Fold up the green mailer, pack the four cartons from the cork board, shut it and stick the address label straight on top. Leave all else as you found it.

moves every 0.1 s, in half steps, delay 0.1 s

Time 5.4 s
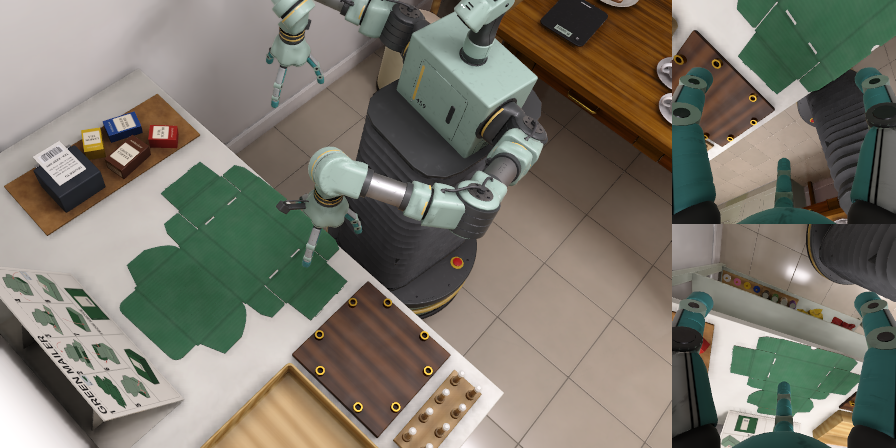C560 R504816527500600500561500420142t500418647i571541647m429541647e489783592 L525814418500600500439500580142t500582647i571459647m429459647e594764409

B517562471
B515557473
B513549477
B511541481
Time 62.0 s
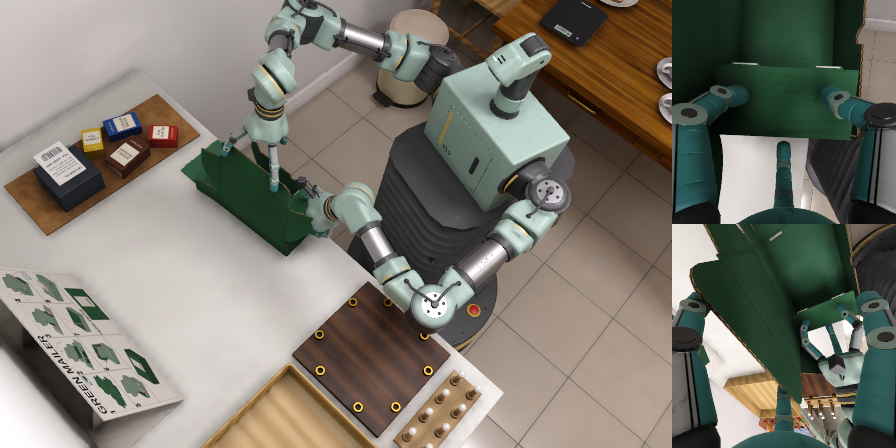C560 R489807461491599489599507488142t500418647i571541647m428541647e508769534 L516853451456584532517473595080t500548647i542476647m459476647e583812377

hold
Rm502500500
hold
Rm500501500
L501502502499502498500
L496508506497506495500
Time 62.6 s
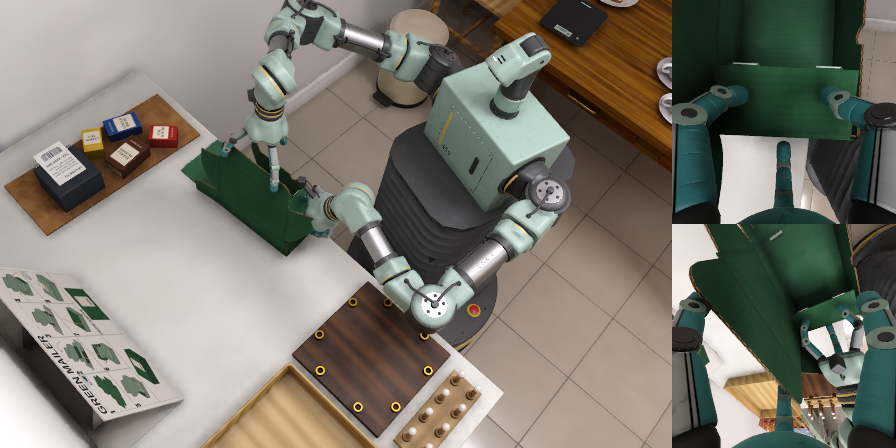C560 R489807461491599489599507488142t500418647i571541647m430541647e508769534 L516853451456584532517473595080t500548647i542476647m459476647e583812377

Rm499500500 L492516510493508490500
L489524514491508486500i499498500
R495486498 L492524512490506487500
R477458493 L494518507493504490500
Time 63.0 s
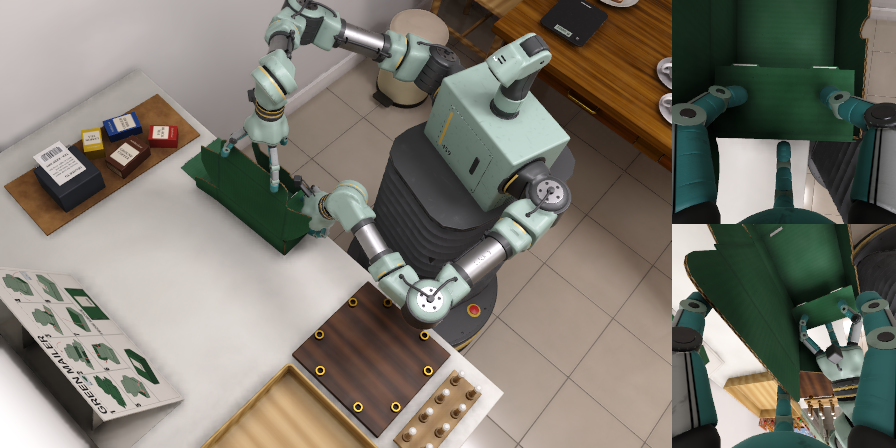C560 R489807461491599489599507488142t500418647i571541647m429541647e508769534 L514856453461587530520476595081t500548647i542475647m459476647e581811379

R467440500502500499500 Li499500500
R470444531504502498500 L502502499
R482464570505504496500
R496484605506506495500 Li499500500
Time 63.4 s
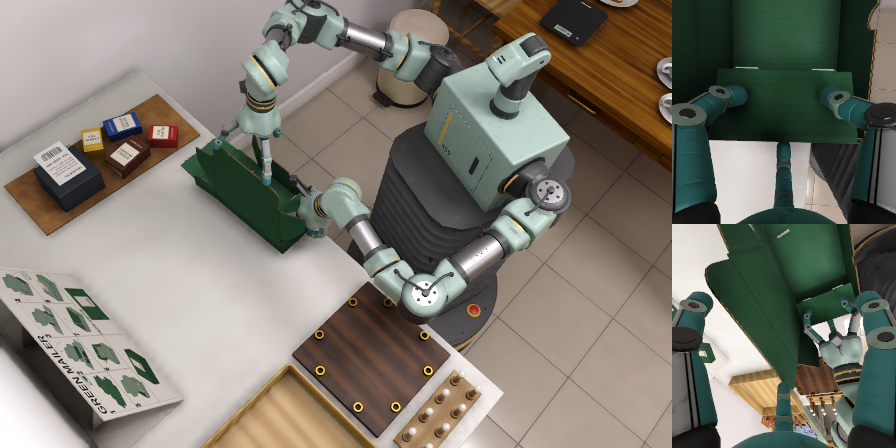C560 R485800462492599490599507488142t500418647i571541647m429541647e509766531 L514858453464589529520477595081t500548647i542475647m459476647e578810381

R501500623506506495500 Li498500500
R506516618508506494500
R507538596508504494500
R509570562510502493500
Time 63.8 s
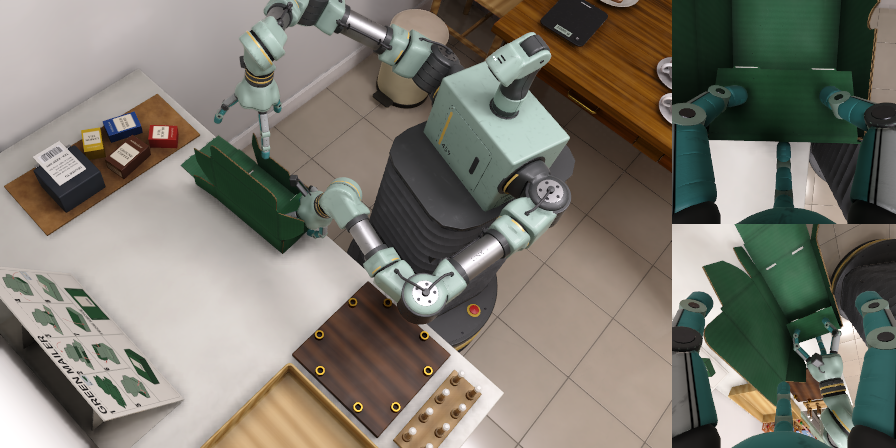C560 R484801481494600493599504485142t500418647i571541647m429541647e510765545 L514858453465589529520477595081t500548647i542475646m459476647e578810381

R510600531512502492500 Li497501500
R509620511511500491500
R510628502511500491500
R509630500509500491500
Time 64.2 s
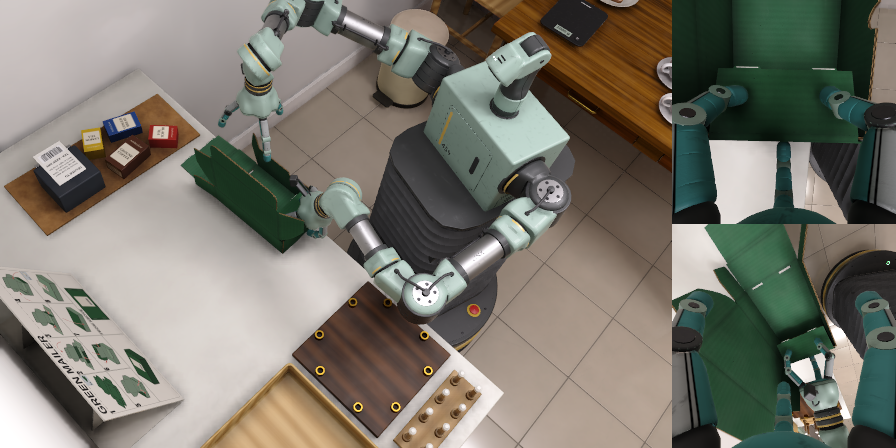C560 R485816486499600499599501485142t500418647i571541647m429541647e509772551 L514858453465589529520477595080t500548647i542476646m459476647e579810381

R508630498510500493500
R508630498510500493500 Li497500500
R510630493512500492500
R512628488514500491500
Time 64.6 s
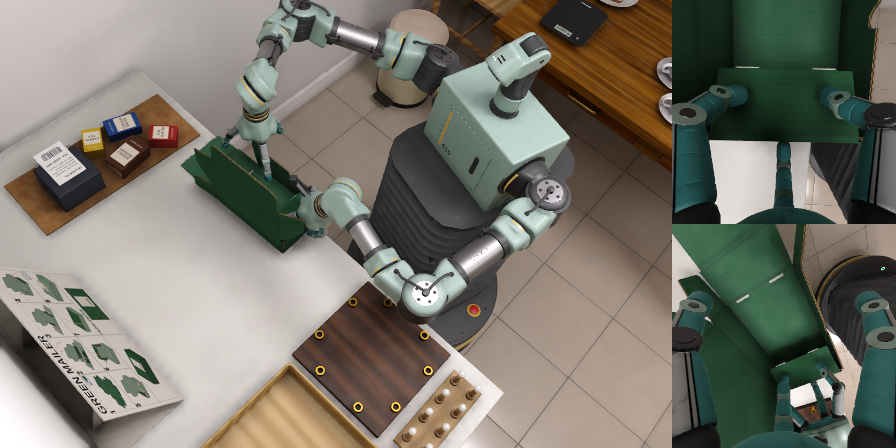C560 R486837487503600504599498484142t500418647i571541647m429541647e506784551 L514858453465589529520477595080t500548647i542476646m459476647e579810381

R514624478516500491500
R516620468517500490500
R518612463517500490500
R517594466516500491500
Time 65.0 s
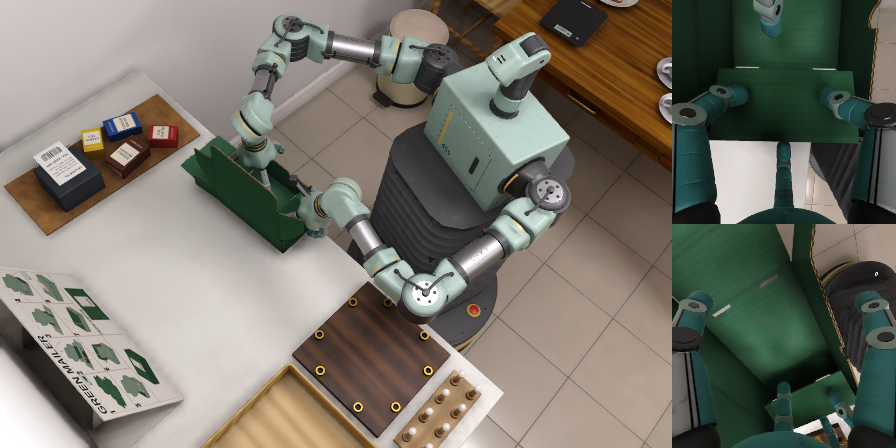C560 R488856483509599513599493484142t500418647i571541647m429541647e504794544 L514858453465589529520477595080t500548647i542476646m459476647e579810381

R512574474511500495500
R509554487
R504538494
R504524498 Li497500501
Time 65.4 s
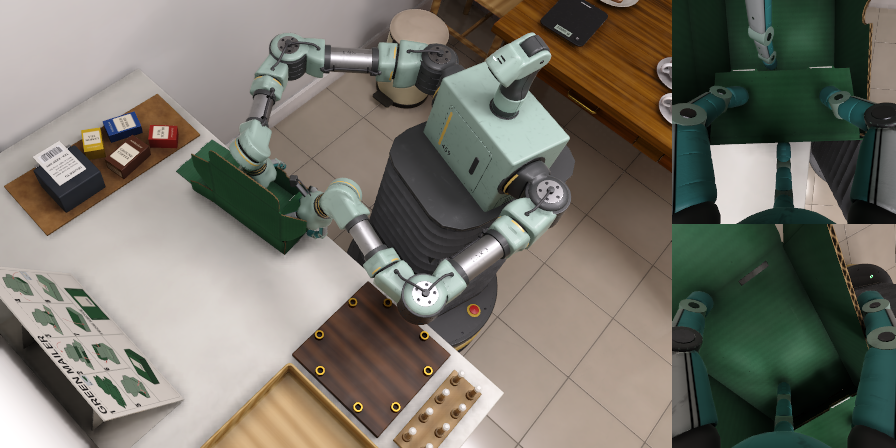C560 R490868480512598518598491484142t500418647i572542646m428542646e503802536 L514858453465589529520477595080t500548647i541476646m459476647e578810381

Ri498499500
Ri498499501m503496502
Rm504495502 Li498501500
hold
